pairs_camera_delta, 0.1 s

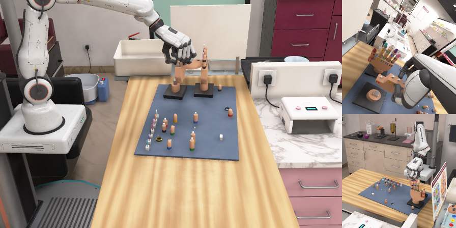R 42 -214 1667, 9 87 49, 95 6 -29, 10, tips 25 43 155, 26 85 157, 9 64 89, -14 61 79, -31 60 72. Base. Camera 823, -2 -86 -50

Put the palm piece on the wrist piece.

position x=-15 y=-18 z=+28 rotation rx=+0.3 ry=-0.1 rz=+0.6 grip=-10 thumb thumb_x=+2 thumb_y=+16 thumb_z=-6 index index_x=+2 index_y=-16 index_z=-8 middle middle_x=+0 middle_y=+0 middle_z=+0 ring ring_x=+0 ring_y=+0 ring_z=+0 little little_x=+1 little_y=+0 little_z=+0 | base forward=+0 left=+0 turn_left=+0.0
